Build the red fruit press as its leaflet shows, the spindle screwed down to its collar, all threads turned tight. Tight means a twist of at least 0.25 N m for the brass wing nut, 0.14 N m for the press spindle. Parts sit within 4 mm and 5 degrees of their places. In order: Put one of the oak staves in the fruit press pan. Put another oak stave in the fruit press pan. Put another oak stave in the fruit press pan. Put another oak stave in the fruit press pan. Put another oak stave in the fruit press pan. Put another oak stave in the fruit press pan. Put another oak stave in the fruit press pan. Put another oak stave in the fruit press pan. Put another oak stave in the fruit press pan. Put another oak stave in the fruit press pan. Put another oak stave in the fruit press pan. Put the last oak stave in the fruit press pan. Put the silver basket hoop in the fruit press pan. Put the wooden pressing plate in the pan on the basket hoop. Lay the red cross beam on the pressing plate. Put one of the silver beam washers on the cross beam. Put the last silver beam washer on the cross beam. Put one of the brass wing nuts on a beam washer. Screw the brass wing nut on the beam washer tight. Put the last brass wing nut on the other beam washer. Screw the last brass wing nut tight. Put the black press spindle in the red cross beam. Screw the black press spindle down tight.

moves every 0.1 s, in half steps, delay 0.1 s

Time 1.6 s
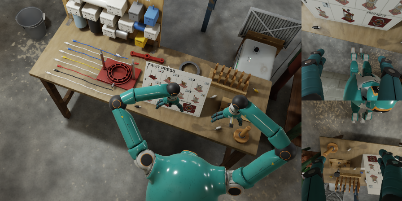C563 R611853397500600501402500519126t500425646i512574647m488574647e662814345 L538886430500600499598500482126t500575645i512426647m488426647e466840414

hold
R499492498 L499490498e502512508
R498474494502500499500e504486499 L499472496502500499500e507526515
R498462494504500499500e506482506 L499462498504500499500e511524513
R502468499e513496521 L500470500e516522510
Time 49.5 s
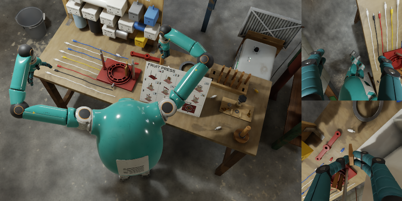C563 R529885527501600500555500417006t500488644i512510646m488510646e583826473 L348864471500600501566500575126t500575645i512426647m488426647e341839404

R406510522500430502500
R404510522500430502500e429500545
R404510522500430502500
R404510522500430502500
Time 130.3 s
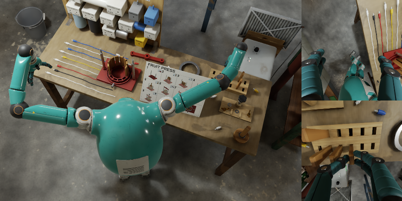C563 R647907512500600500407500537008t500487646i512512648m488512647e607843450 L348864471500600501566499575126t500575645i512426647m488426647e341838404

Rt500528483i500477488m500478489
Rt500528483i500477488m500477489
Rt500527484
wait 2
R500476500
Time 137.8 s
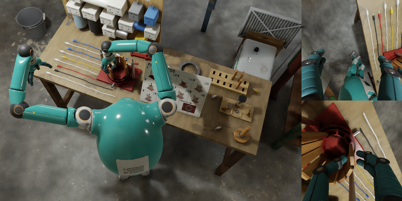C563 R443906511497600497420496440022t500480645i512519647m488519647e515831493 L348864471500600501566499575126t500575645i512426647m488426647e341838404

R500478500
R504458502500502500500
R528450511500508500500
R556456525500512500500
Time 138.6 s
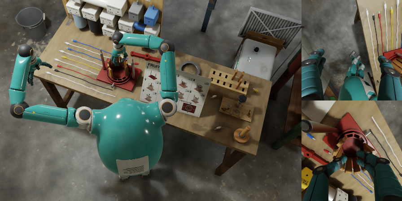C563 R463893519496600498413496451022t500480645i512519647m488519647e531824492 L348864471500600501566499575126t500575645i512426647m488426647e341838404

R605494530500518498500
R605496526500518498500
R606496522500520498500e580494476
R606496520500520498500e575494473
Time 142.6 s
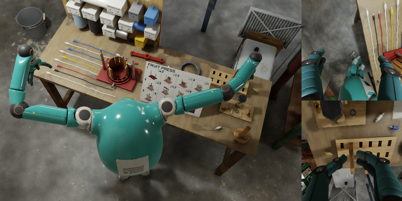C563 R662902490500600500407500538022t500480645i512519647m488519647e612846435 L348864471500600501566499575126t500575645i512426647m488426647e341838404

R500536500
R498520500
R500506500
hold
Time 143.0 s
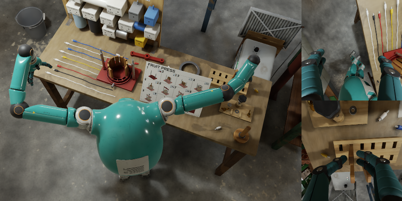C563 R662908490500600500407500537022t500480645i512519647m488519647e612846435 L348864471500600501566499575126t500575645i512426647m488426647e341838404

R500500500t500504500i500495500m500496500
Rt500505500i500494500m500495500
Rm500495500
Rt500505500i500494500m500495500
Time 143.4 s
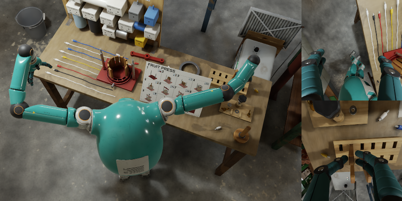C563 R663908490500600500407500538014t500484645i512514647m488515647e612846435 L348864471500600501566499575126t500575645i512426647m488426647e341838404

Rt500505500i500494500m500495500
Ri500494500m500495500
Rt500501499i500498499m500499499
Rt500511494i500491495m500491496
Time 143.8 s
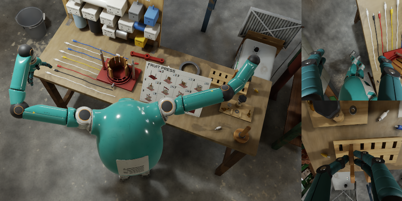C563 R662908490500600500407500538009t500486646i512511648m488512647e612846435 L348864471500600501566499575126t500575645i512426647m488426647e341838404

Rt500522488i500483491m500484492
Rt500529483i500478488m500478489
Rt500527485i500478489
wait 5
R502498500
hold
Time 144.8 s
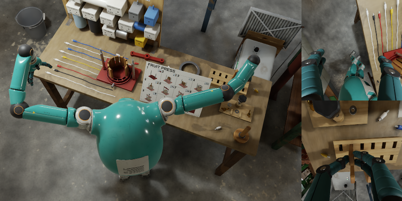C563 R663908490500600500407500538006t500488644i512510646m488511646e612846435 L348864471500600501566499575126t500575645i512426647m488426647e341838404

R500500500
hold
R500496500
R502478500
R500456500
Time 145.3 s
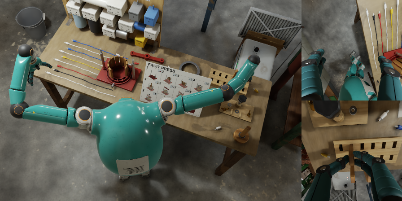C563 R663907490500600500407500537006t500488644i512510646m488511646e612846435 L348864471500600501566499575126t500575645i512426647m488426647e341838404

R490438502498496500500
R476434502498492500500
R444442507500486500500
R414452512500482500500
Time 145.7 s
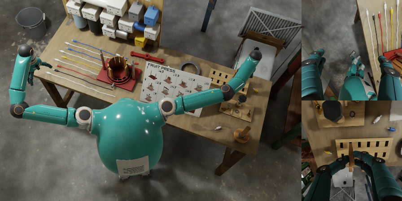C563 R659894490500600500406500534006t500488644i512510646m488511646e612846432 L348864471500600501566499575126t500575645i512426647m488426647e341838404

R400462514500480500500
R394472516500480500500
R392480518498480500500
R390482520498480502500
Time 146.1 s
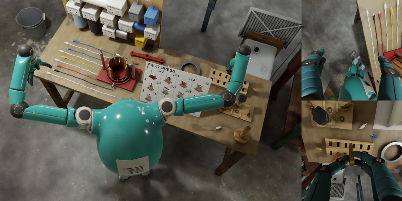C563 R637886494501600500402501519006t500488644i512510646m488511646e613847425 L348864471500600501566499575126t500575645i512426647m488426647e341838404

R390486522498480502500
R392488524500480502500
R393490528500480504500
R393490532498480504500
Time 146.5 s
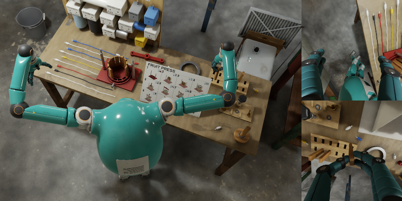C563 R613883499501600501400501504006t500488644i512510646m488511646e612845428 L348864471500600501566500575126t500575645i512426647m488426647e341838404

R397490536498480502500
R397490538500480502500
R399490538500480502500
R399490542500480500500
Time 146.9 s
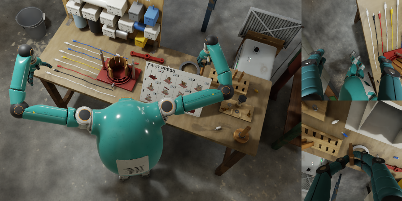C563 R590881507501600500401501489006t500488644i512510646m488511646e609840440 L348864471500600501566500575126t500575645i512426647m488426647e341838404

R401490546500482500500e469468567
R403490548500482502500
R403486550500480502500
R405490550500480500500
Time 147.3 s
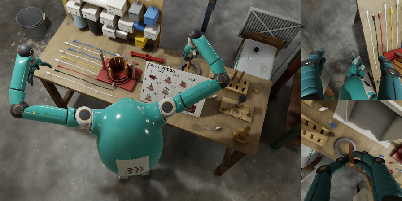C563 R571878516501600500403501477006t500488644i512510646m488511646e604835451 L348863471500600501566499575126t500575645i512426647m488426647e341837404

R405488552500480500500
R407488554500480502500e439474567
R405486552500480502500
R405482550502480500500
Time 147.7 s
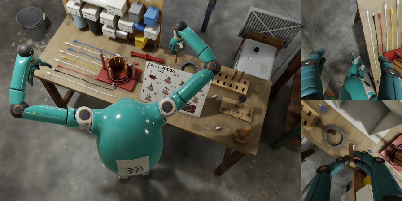C563 R547875529500600499408500460006t500488644i512510646m488511646e587828471 L348864471500600501566500575126t500575645i512426647m488426647e341838404

R401482544502480500500
R399482536500480500500
R398480522500480500500
R394478508502480502500
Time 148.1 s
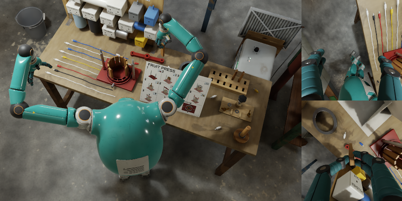C563 R528872537501600499414500448006t500488644i512510646m488511646e574826481 L348864471500600501566500575126t500575645i512426647m488426647e341838404

R394478492502480502500e430480525
R396480480500482500500e432478517
R397480470500482500500e436480511
R399482460500480500500
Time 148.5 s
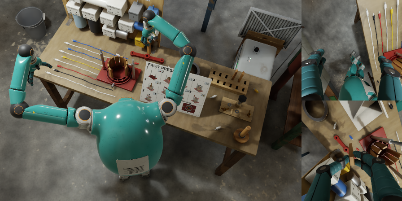C563 R505867536500600500423500436006t500488644i512510646m488511646e558822487 L348864471500600501566500575126t500575645i512426647m488426647e341838404

R403486454502480500500
R405494450500480502500
R407498446500480502500
R409506444500480500500
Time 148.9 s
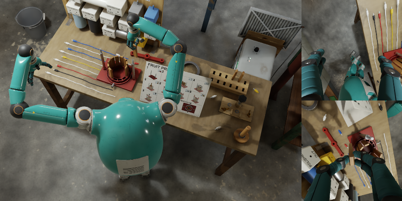C563 R483864527500600500434500425006t500488644i512510646m488511646e545819488 L348864471500600501566500575126t500575645i512426647m488426647e341838404

R411518442500480500500
R415532442500482500500
R425552447498482502500
R437570455498480502500
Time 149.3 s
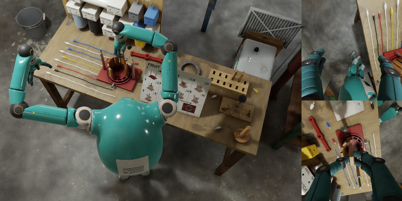C563 R463868514501600501446501416006t500488644i512510646m488511646e532818489 L348864471500600501566500575126t500575645i512426647m488426647e341838404

R455588467500480500500
R472594477500480500500e480530514
R486580486498486502500
R496558494500490502500
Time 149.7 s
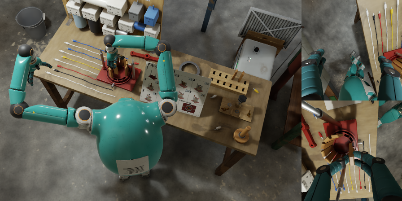C563 R452888506501600500460500408006t500488644i512510646m488511646e524826492 L348864471500600501566499575126t500575645i512426647m488426647e341837404

R500532498
R500510500
hold
hold
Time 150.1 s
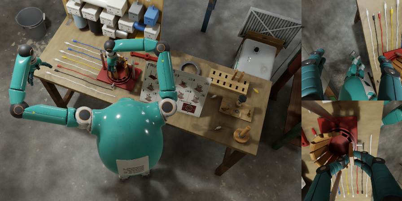C563 R451894505500600501463500407006t500488644i512510646m488511646e524828493 L348864471500600501566499575126t500575645i512426647m488426647e341837404

R494510504496504502500
R490518506494506502500
R492520504494504500500
R496516502498502500500
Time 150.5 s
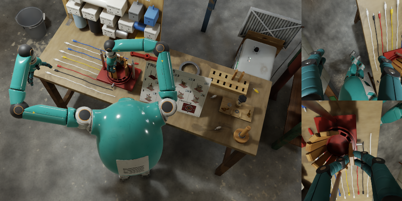C563 R450897506499600497460497408006t500488644i512510646m488511646e523830494 L348864471500600501566499575126t500575645i512426647m488426647e341838404

R498516500
R500516500
R500520500
R500524500
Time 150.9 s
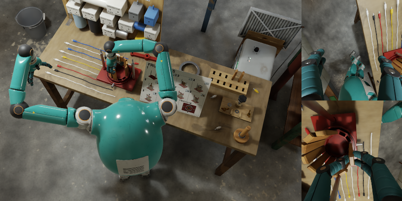C563 R450901506499600497460497408006t500488644i512510646m488511646e523832495 L348864471500600501566499575126t500575645i512426647m488426647e341837404

R500526500
R500526498
R500518498
R500506500
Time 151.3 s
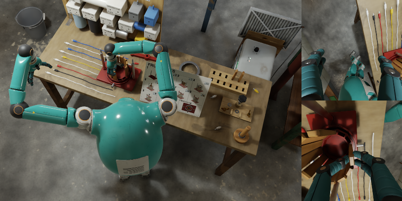C563 R450906506499600497460497408006t500488644i512510646m488511646e523834496 L348863471500600501566499575126t500575645i512426647m488426647e341837404

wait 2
Rt500519490i500483492m500483492
Rt500507497i500494498m500494498
Rt500499500i500501500m500501500
Rt500498500i500502500m500502500
Rt500497500i500503500m500503500
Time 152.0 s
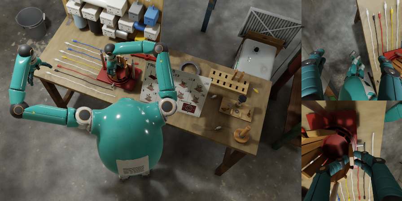C563 R450906506499600497460497408009t500486645i512512647m488512646e523834496 L348864471500600501566499575126t500575645i512426647m488426647e341837404

Rt500496500i500504500m500504500
Rt500494500i500506500m500505500
Rt500496501
Rm500503500
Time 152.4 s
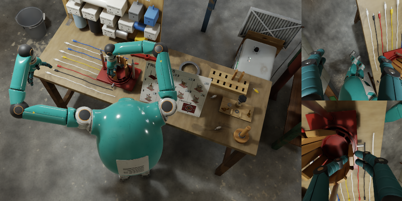C563 R450906506499600497460497408020t500481645i512517647m488517646e522835496 L348864471500600501566499575126t500575645i512426647m488426647e341838404

hold
R500496500
R500478500
R502460502500502500500
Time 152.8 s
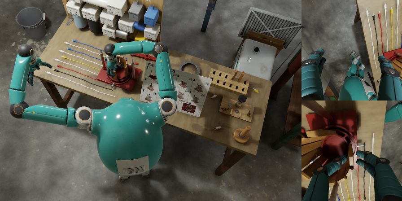C563 R450906506499600497460497408022t500480645i512519647m488519646e522834496 L348864471500600501566499575126t500575645i512426647m488426647e341838404

R514454514500512500500
R530458525500522500500
R549470539500530500500
R563482547500536500500
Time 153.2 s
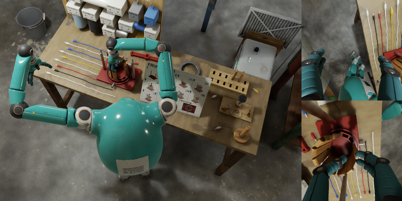C563 R456896511498600498447497415022t500480645i512519647m488519646e529829495 L348864471500600501566499575126t500575645i512426647m488426647e341837404

R569490547500536498500
R571492545500536498500
R571496543502536498500
R573496541502536500500
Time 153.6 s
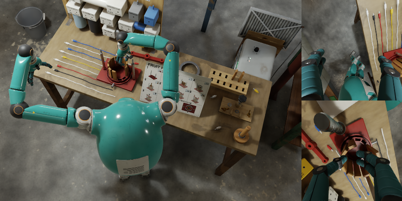C563 R470894520498600498428497431022t500480645i512519647m488519646e538829494 L348864471500600501566499575126t500575645i512426647m488426647e341838404

R575498537500536500500
R577498533500536498500
R579498526500536498500
R580498520500536498500
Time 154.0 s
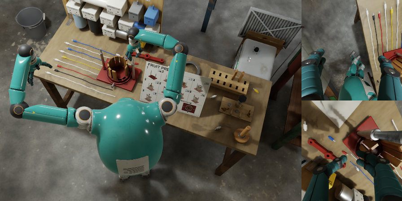C563 R489893529498600499410498456022t500480645i512519647m488519646e554828492 L348864471500600501566499575126t500575645i512426647m488426647e341838404

R582500514500536498500
R582500508502536498500e555490473
R582500502500536500500
R582498496500536500500
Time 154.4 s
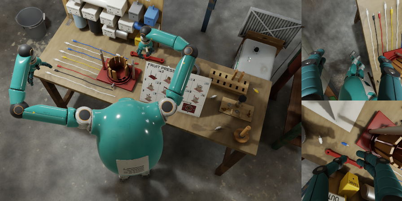C563 R507893531498600500402498482022t500480645i512519647m488519646e567827486 L348864471500600501566499575126t500575645i512426647m488426647e341837404

R584500490500536498500
R582500486500536498500
R580500482500536498500
R580500478500536498500
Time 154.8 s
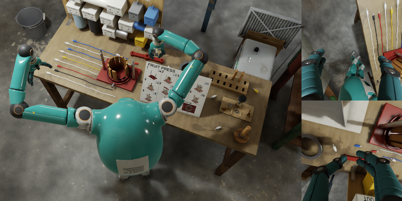C563 R525893528499600500401499510022t500480645i512519647m488519646e580828478 L348864471500600501566499575126t500575645i512426647m488426647e341838404

R580498476500536498500
R580498474500536498500
R577498472500536500500
R577498471498536500500
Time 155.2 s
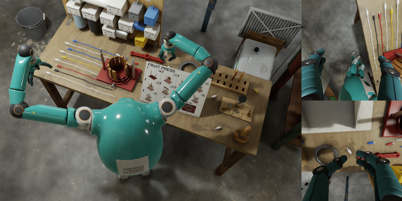C563 R541893523500600501406499534022t500480645i512519647m488519646e590829469 L348864471500600501566499575126t500575645i512426647m488426647e341838404

R583496466498534498500
R589496464500528498500
R593496460500518498500
R595494460500508500500
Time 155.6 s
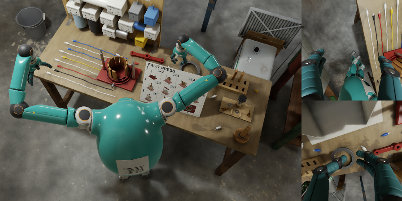C563 R562892514500600500417500556022t500480645i512519647m488519646e603835452 L348864471500600501566499575126t500575645i512426647m488426647e341838404

R595494458
R595494458
R595496458e527536431
R595496458e521538438
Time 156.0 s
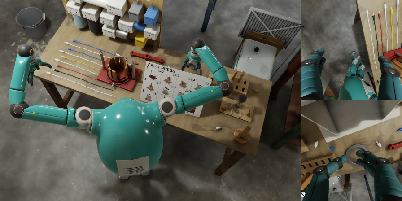C563 R584891505499600500418499557022t500480645i512519647m488519646e611843436 L348864471500600501566499575126t500575645i512426647m488426647e341838404

R595500458e517538438
R597502458500500498500
R597506458
R597510460
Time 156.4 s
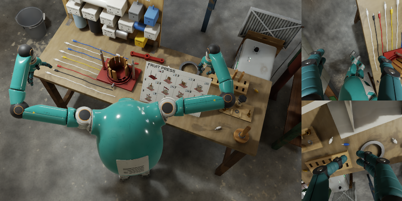C563 R605892495499600500417499556022t500480645i512519647m488519646e614850423 L348864471500600501566499575126t500575645i512426647m488426647e341838404

R595514460
R595516460
R595518462e497494470
R595520464e495488474
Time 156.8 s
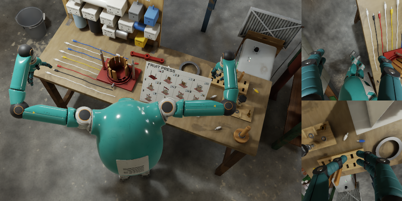C563 R624895487499600500417500556022t500480645i512519647m488519646e614852416 L348864471500600501566499575126t500575645i512426647m488426647e341838404

R585518468e498494484
R570516475e500502492
R550512481
R530508487
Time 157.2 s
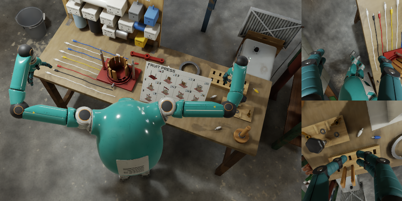C563 R642899480500600500417500556022t500480645i512519647m488519646e613851412 L348864471500600501566499575126t500575645i512426647m488426647e341838404

R514502496
R504500500
hold
hold
hold
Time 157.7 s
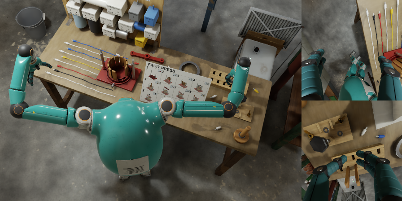C563 R644899479500600500417500556022t500480645i512519647m488519646e613851412 L348864471500600501566499575126t500575645i512426647m488426647e341838404

B499499501
B495495507
B487488519
B478479532
B472472541
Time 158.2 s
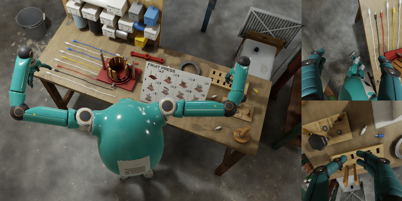C563 R644899482501600500416501554022t500480645i512519647m488519646e616851414 L348864466500600500564500577126t500575645i512426647m488426647e344838398

B470470544
B471471544
B475475538
B482482527
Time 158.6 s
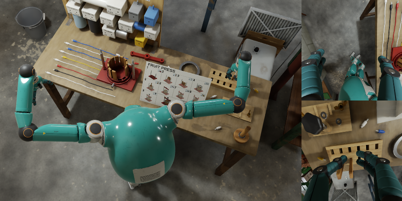C563 R647899492500600500410500543022t500480645i512519647m488519646e627851421 L357863438500600501553499585126t500575645i512426647m488426647e360838371

B491491514
hold
hold
hold
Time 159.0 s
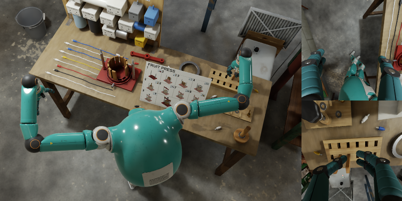C563 R648899496500600500408500538022t500480645i512519647m488519646e632851425 L361863427500600501549499587126t500575645i512426647m488426647e368838360

hold
hold
hold
hold
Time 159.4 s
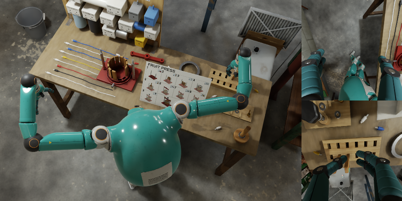C563 R648899497500600500408500538022t500480645i512519647m488519646e631851425 L360863427500600501549499587126t500575645i512426647m488426647e367838361

hold
hold
R504498503
R517486517
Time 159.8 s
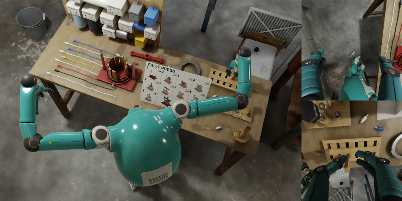C563 R647899497500600500408500538022t500480645i512519647m488519646e631851425 L360864427500600501549499587126t500575645i512426647m488426647e367838361

R534476535
R546478549
R547490552500498500500
R530514532
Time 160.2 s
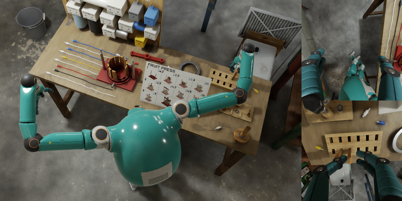C563 R655895505500600500408500538022t500480645i512519647m488519646e628846438 L360864428500600501549499587126t500575645i512426647m488426647e367838361

R512532510
R502526500
hold
hold
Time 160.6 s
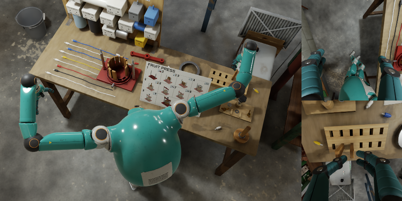C563 R658899508500600500407500537022t500480645i512519647m488519646e628846440 L360864427500600501549499587126t500575645i512426647m488426647e367838361

hold
hold
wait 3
R500520502
R499536504
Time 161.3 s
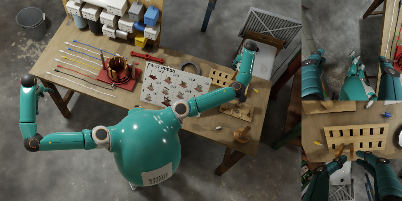C563 R658900508500600500407500537022t500480645i512519647m488519646e628846440 L360864428500600501549499587126t500575645i512426647m488426647e367838361

R499538504
R500532502
R500520500
hold
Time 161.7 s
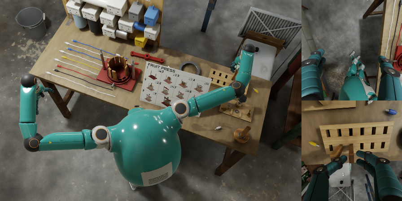C563 R658907508500600500407500537022t500480645i512519647m488519646e628846440 L360864428500600501549499587126t500575645i512426647m488426647e367838361

hold
Rt500504500i500496500m500496500
Rt500505500i500495500
Rt500505500i500495500m500496500
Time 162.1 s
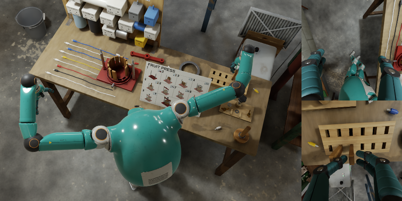C563 R658908508500600500407500537019t500482646i512517647m488517646e628846440 L360864428500600501549499587126t500575645i512426647m488426647e367838361

Rt500505500i500495500m500496500
Rt500505500i500495500m500496500
Rt500505500i500495500m500496500
Rt500501500i500499500m500499500
